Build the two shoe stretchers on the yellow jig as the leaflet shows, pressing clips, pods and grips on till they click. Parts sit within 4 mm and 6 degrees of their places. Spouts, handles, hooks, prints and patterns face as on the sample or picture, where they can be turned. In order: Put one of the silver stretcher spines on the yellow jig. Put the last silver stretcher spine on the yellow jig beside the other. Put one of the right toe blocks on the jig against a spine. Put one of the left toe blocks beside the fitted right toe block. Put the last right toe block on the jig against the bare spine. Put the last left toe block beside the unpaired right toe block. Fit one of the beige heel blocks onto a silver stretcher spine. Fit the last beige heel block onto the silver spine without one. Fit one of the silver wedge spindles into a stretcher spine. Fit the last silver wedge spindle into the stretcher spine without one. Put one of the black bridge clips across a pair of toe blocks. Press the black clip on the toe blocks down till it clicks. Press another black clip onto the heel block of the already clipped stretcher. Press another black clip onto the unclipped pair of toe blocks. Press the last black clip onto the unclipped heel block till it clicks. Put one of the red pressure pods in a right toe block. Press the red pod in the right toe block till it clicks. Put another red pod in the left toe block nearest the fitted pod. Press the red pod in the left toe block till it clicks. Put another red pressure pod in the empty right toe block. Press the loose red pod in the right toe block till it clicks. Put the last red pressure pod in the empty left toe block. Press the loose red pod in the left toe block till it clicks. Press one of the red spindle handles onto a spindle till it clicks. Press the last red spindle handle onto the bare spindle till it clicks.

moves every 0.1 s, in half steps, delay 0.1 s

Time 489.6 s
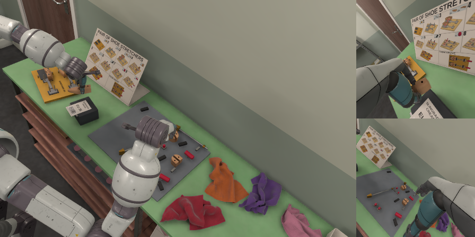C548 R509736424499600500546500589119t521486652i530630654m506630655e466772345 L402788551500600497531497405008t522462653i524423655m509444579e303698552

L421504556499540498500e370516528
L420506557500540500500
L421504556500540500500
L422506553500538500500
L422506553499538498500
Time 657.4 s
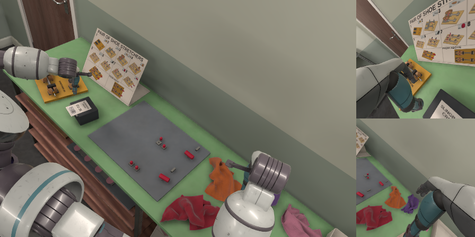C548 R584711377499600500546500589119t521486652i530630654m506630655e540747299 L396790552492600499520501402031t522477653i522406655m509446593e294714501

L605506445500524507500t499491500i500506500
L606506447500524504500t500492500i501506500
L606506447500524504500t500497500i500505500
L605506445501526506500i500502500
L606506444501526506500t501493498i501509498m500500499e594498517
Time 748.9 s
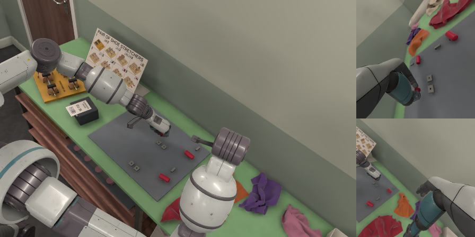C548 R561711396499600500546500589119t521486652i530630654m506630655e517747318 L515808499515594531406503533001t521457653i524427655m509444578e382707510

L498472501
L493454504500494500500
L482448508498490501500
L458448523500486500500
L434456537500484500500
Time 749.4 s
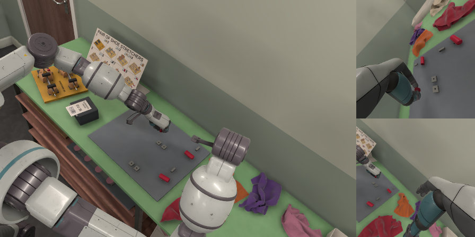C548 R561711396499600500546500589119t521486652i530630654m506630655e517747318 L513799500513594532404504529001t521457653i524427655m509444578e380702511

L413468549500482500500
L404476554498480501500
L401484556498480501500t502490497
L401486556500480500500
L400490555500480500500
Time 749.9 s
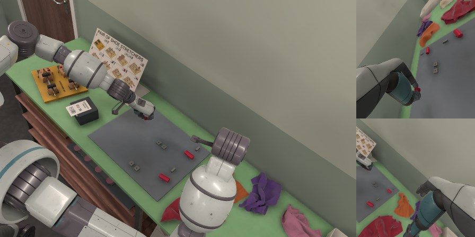C548 R561711396499600500546500589119t521486652i530630654m506630655e517748318 L490792513508594533401504513001t521457653i524427655m509444578e359696521

L400492555500478500500
L400492555498478501500e411488518
L401492556499480503500e409488515
L401492556501480502500e407490511
L398496556501478502500e407500508
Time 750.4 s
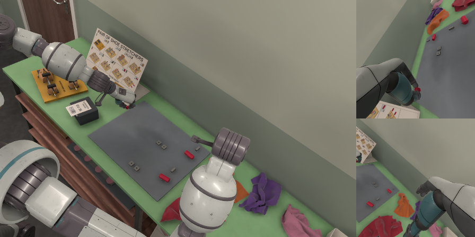C548 R561711396499600500546500589119t521486652i530630654m506630655e517748318 L464790527502594534400505495001t522457653i524427655m509444578e334695527

L398496556500478500500e407496504
L398496556498480501500
L401496556498480501500
L401496556501480502500
L401498556501480502500
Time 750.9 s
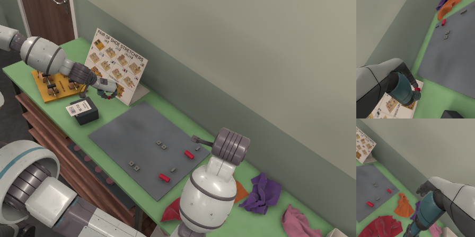C548 R561711396499600500546500589119t521486652i530630654m506630655e517747318 L438788541497594534403505476001t522457653i524427655m509444578e310695528

L399496557501480502500e413496486
L398496556498478501500e418494483
L398496556500478500500e419496481
L399498557500478500500
L401498556501480502500
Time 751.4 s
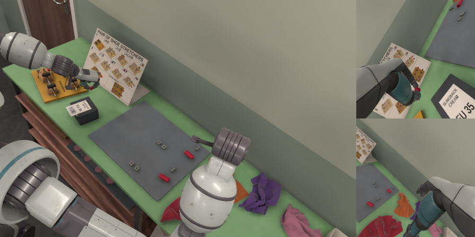C548 R561711396499600500546500589119t521486652i530630654m506630655e517748318 L412788556491594533409505459001t522457653i524427655m509444578e288695524

L401498556501480502500
L398500556501480502500e428504473
L398500556500478500500e432500471
L398500556500480500500
L401498556500480500500
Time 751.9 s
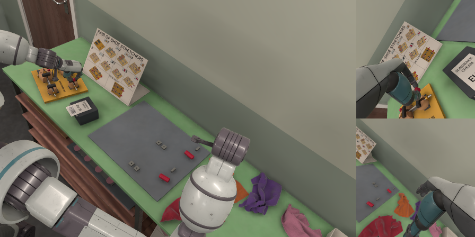C548 R561711396499600500546500589119t521486652i530630654m506630655e517748318 L387787570485594530418505443001t522457653i524427655m509444578e269696517

L398504556499480503500
L399502557501478502500e445506470
L399502557500478500500e453506472
L401504556500480500500e452506470
L399504557500480500500e461508474
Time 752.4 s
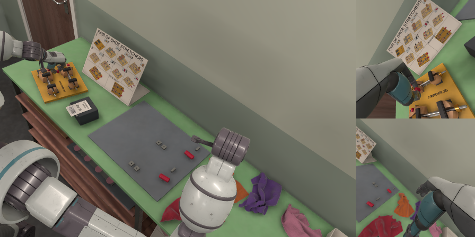C548 R561711396499600500546500589119t521486652i530630654m506630655e517748318 L361788585480594527429505429001t522457653i524427655m509444578e254698510

L398510556501480502500e465510476
L400516555501478502500e468508477
L408526550501480502500
L423530546502482499500
L446554527500484500500
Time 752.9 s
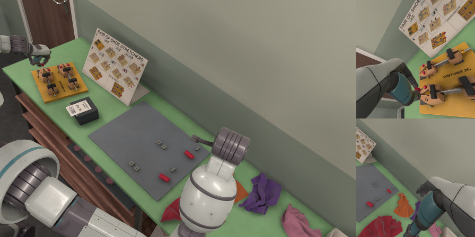C548 R561710396499600500546500589119t521486652i530630654m506630655e517747318 L336791598475594523443505418001t522457653i524427655m509444578e245700504

L472556516502488499500
L492550507501494502500
L499538503501498502500
L503520501
Lt503490497
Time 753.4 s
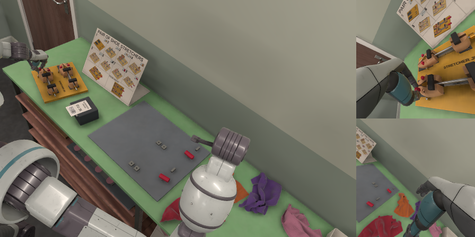C548 R561711396499600500546500589119t521486652i530630654m506630655e517747318 L331803601474594521449505414001t522457653i524427655m509444578e246705505

L499500498
hold
hold
L500502500500498500500
L500506500498498501500
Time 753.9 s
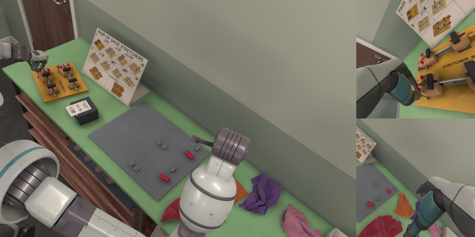C548 R561711396499600500546500589119t521486652i530630654m506630655e517747318 L330804601474594521449505414001t523457653i524427655m509444578e246706505

L500510500
L500512500
L500512500
L500510500
L500508500
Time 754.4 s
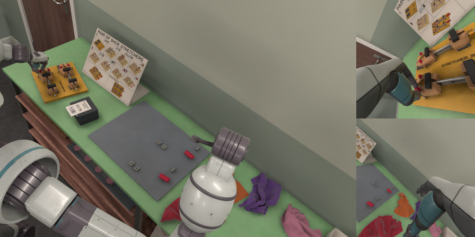C548 R561711396499600500546500589119t521486652i530630654m506630655e517747318 L330806601473594520449504414001t523457653i524427655m509444578e247706505

L500508500e505498504
L500508500e505496504
L502508499
hold
hold
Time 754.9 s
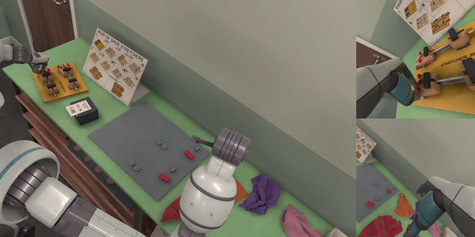C548 R561711396499600500546500589119t521486652i530630654m506630655e517747318 L330807601473594521449504414001t522457653i524427655m509444578e248706506

hold
L500506500
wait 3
Lt501491497
L500502500
L500498500
L500492500
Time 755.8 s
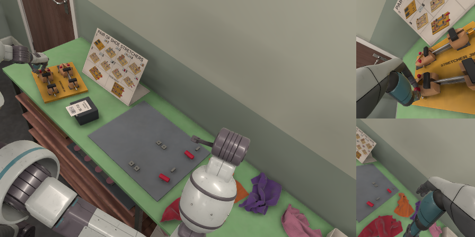C548 R561711396499600500546500589119t521486652i530630654m506630655e517747318 L330807601473594520449504414001t522457652i524427655m509444578e248706506

L500488500
L500486500
L500490500
hold
hold
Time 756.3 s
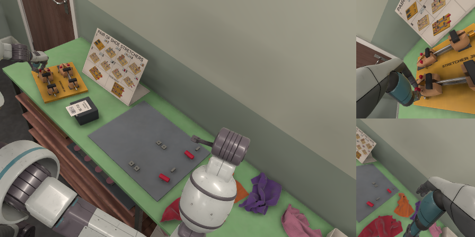C548 R561711396499600500546500589119t521486652i530630654m506630655e517747318 L330805601473594521449504414001t522457652i524427655m509444578e247705505

hold
L502502499505494504500
L502502499510492508500
L503506498509494507500
L500510500
L500512500
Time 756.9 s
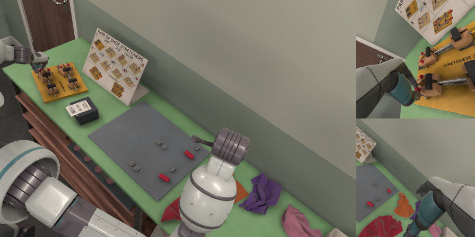C548 R561711396499600500546500589119t521486652i530630654m506630655e517747318 L331805601469592523452506412001t522457652i524427655m509444578e248706506

L498510501
L500510500
L500512500
hold
hold
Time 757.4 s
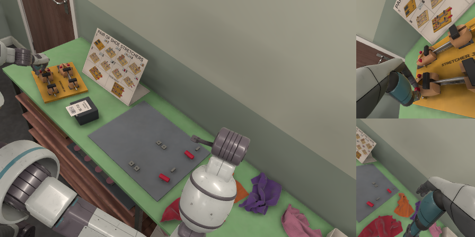C548 R561711396499600500546500589119t521486652i530630654m506630655e517747318 L331808601469592524453507412001t522457652i524427655m509444578e249707507

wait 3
L500502500
Lt501493498i501508497
L500500500t500498499i500503499
Lt500501500i500499500
hold
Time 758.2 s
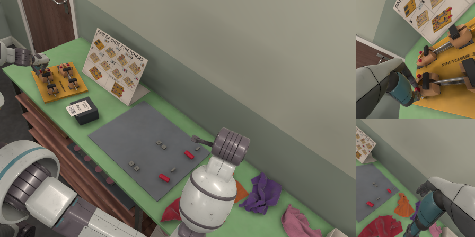C548 R561711396499600500546500589119t521486652i530630654m506630655e517747318 L331808601469592524453507412003t522458652i524427654m509444578e249707507

Li500499500
Lt500501500i500499500
Lt500503500i499497500
hold
Lm500500502
Li500498500m500501506
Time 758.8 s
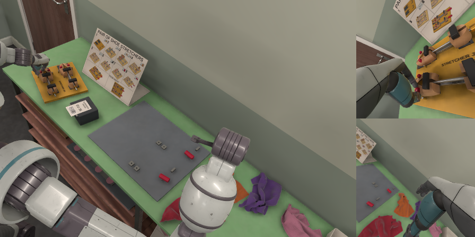C548 R561711396499600500546500589119t521486652i530630654m506630655e517747318 L331808601469592524453507412007t522461653i524423655m509444578e249707507

Lt500501500m500502509
L500494500m500501505
L500486500t500500501i500501500m500501509
L500476500m500500507
L500474500t500496499i500505499m500500504
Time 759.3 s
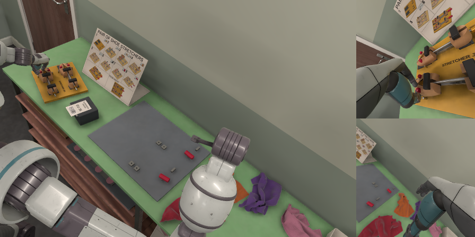C548 R561711396499600500546500589119t521486652i530630654m506630655e517747318 L331807601469592524453507412009t521462653i524421655m509446587e249707507

L500480500t500498500i500502500m500499502
Lt500496499i500503499
Lt500501501i500499501m500500501
Lt500499500i500501500
Lt501495499i501505499m500500497
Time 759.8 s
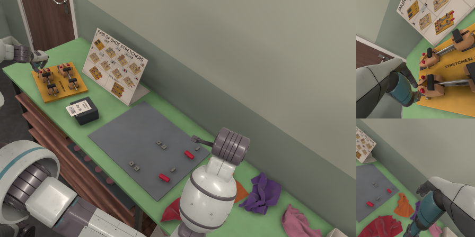C548 R561711396499600500546500589119t521486652i530630654m506630655e517747318 L331803601469592524453507412004t522460653i524424655m509445593e248706506

L500500500497500495500t500498500i500502500m500500501
L498500501492500486500t499497501i500503501m500500501
L495500503488500479500t499498501i500501501
L493500504486500476500t500496500i501504500e483494487
L493502504485500474500t500494500i501506500
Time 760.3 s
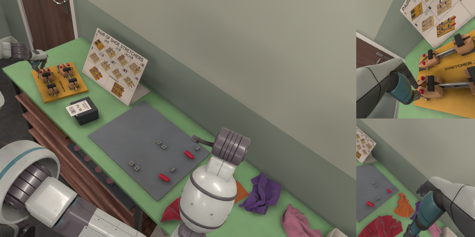C548 R561711396499600500546500589119t521486652i530630654m506630655e517747318 L331803601478596518453506412000t521456654i524428655m509446593e246706505

L495502503485502474500t500495500
L495504503486502476500t500495500i500505500
L495506503486500476500t500496499i500505499
L496508505489500481500t501489496i502513496m500500497
L498510504494500490500i502512496m500501496
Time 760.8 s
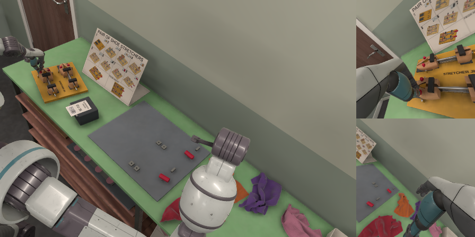C548 R561711396499600500546500589119t521486652i530630654m506630655e517747318 L330804601499600505454504411000t521450654i525434656m509446593e243706502

L500512500t500495498i501506498
L502516499t501496499i501504499m500500496
L499522498t501488496i502512496m500500496
L499528498t503479493i504521492m500500496
L499534498t503476491i504524490m500500496
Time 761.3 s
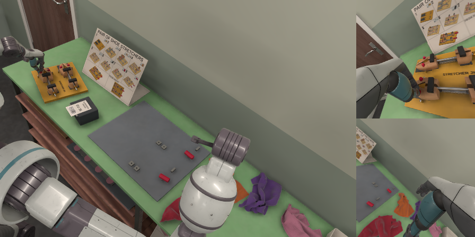C548 R561711396499600500546500589119t521486652i530630654m506630655e517747318 L330806602502600504454505411000t521450653i525435655m509446586e243706502

L497542499t503480493i504520492m500500496
L497546499t502488496i502511496m500499497
Lt502487496i501513495m500499499
Lt502479492i501521491
Lt504476491i504525490m500499499
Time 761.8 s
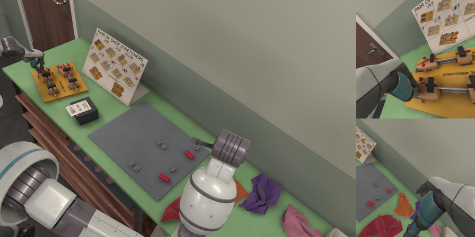C548 R561711395499600500546500589119t521486652i530630654m506630655e517748318 L331806602502600505454506411000t520449653i525435655m509445582e243707502

hold
Lt504481493i504520492m500500497
Lt502499500i500499500m500501502
Lm500501506
L499544498t503478492i501522491m500501506
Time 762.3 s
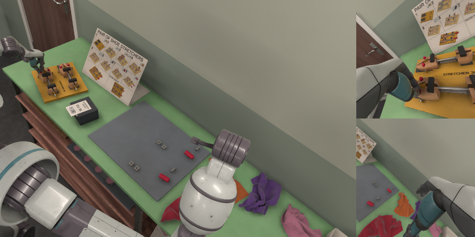C548 R561711395499600500546500589119t521486652i530630654m506630655e517748318 L330806602502600505454505411000t521449653i527435655m509445582e243707502

L497532499t504475491i504525490m500499500
L497516502m500499496
L498496501t504484494i503517493m500500498e495490496
L498474501t503501498i500500498m500501505e495486496
L498454501t502513500i498487500m500500508e489482490
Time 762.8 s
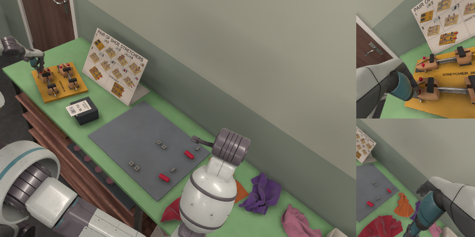C548 R561711396499600500546500589119t521486652i530630654m506630655e517748318 L331805602502600504454504411000t519448653i525435655m509445583e243706502

L502442499t502515501i497483501m500499508e489482490
L500450496i498488500m500500505e489486490
L500456500m500500502e489490490
L499468503i500500499m500501501e494490494
L501482502
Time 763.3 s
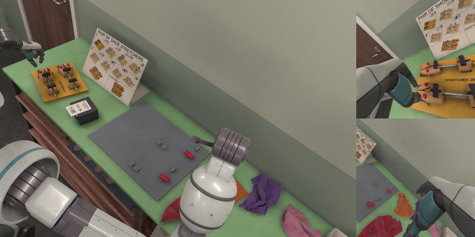C548 R561711396499600500546500589119t521486652i530630654m506630655e517747318 L330792602502600504454504411009t521463654i523421654m509445592e240703500

L500492500
hold
hold
hold
hold
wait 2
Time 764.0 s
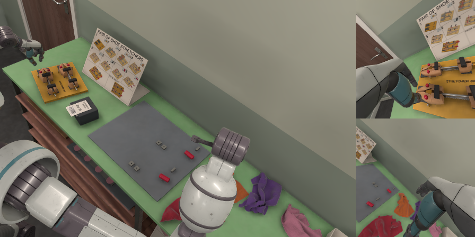C548 R561711396499600500546500589119t521486652i530630654m506630655e517747318 L330791602501600504454504411010t521463654i523421654m509446593e239702499

L500504500
hold
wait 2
B500502500
B502506500
B504514500
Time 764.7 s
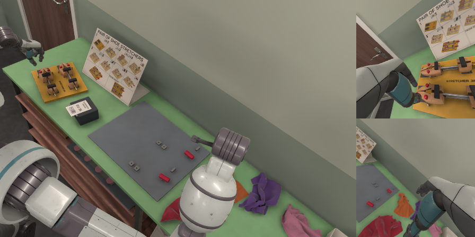C548 R561711396499600500546500589119t521486652i530630654m506630655e517747318 L330791602501600504454504411010t521463654i523421654m509446593e239702499

B506521500
B508528500
B509532500
B509535500
B509535500
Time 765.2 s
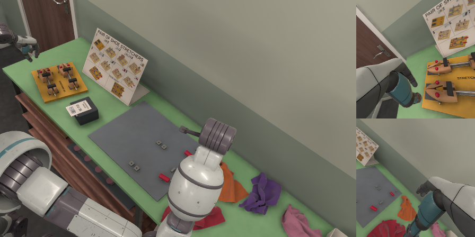C548 R551711406499600500546500589119t521486652i530630654m506630655e509747326 L320791611501600504454504411010t521463654i523421654m509446593e231702507

B509533500
B508529500
B507524500
B505517500
B503509500
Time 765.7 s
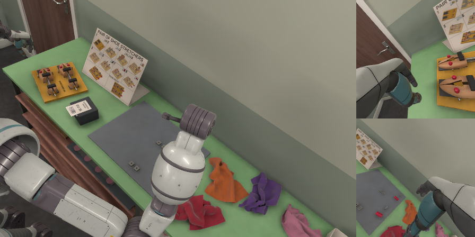C548 R539711417500600500546500589119t521486652i530630654m506630655e497747337 L309791622502600504454504411010t521463654i523421654m509446593e219702518

hold
hold
hold
hold
hold
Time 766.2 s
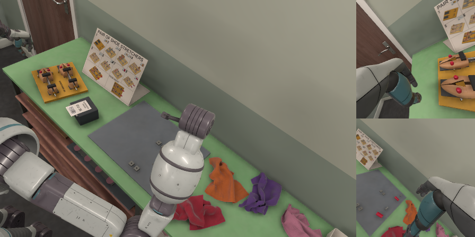C548 R539711417499600500546500589119t521486652i530630654m506630655e495747339 L309791622501600504454504411010t521463654i523421654m509446593e217702520

hold
hold
hold
hold
hold
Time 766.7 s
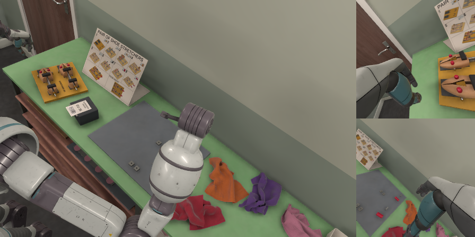C548 R539711417499600500546500589119t521486652i530630654m506630655e495747339 L308791622501600504454504411010t521463654i523421654m509446593e217702520

L501500502499498498500
L501500502496494498500
L504500502495492496500
L505500504494488494500
L508500505491484493500
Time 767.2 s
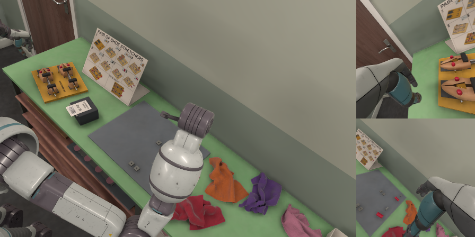C548 R539711417499600500546500589119t521486652i530630654m506630655e495747339 L309791623503600501458503409010t521463654i523421654m509446593e218702520

L509500507489480490500
L510502508487478489500
L511502510486474488500
L516498511485470486500
L517498513484466484500
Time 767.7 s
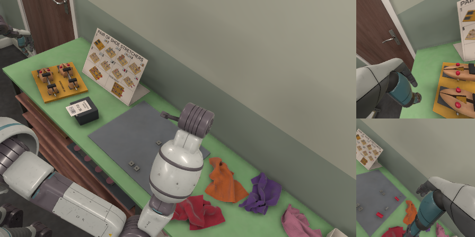C548 R539711417499600500546500589119t521486652i530630654m506630655e495747339 L312791624513599492476496403010t521463654i523421654m509446593e221702523

L519498512481464483500e525490518
L518500515481460483500e525494518
L522496517480456482500e528492520
L521500516478452483500e528500520
L526492520477450481500e530494519
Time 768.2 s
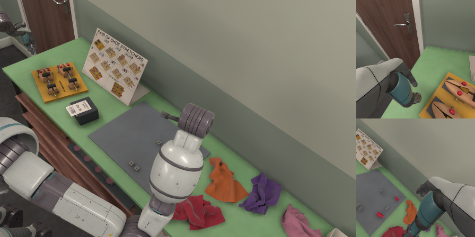C548 R539711417499600500546500589119t521486652i530630654m506630655e495748339 L317791628533593483509479403010t521463654i523421654m509446593e227701527

L525498518477448481500
L527500519474446480500
L528496520474444480500
L528496520475442482500
L527500519474438483500
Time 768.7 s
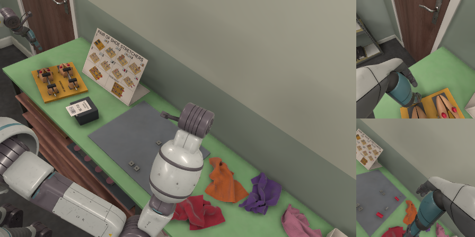C548 R539711417499600500546500589119t521486652i530630654m506630655e495747339 L325789633556582486546455423010t521463654i523421654m509446593e235701533

L529500518472436484500
L529498518472436484500
L530498515472436484500
L528502511471434487500
L528502509470432488500
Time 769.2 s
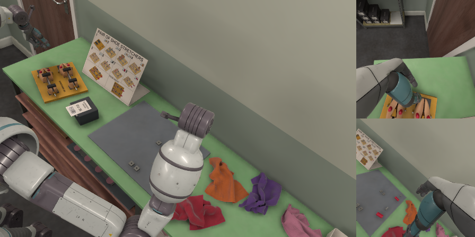C548 R539711417499600500546500589119t521486652i530630654m506630655e495747339 L333788638571571504568433471010t521463654i523421654m509446593e245702538

L530502508471432490500
L530504503469434491500
L530504499468434493500
L529504494467434496500
L529504490467436496500
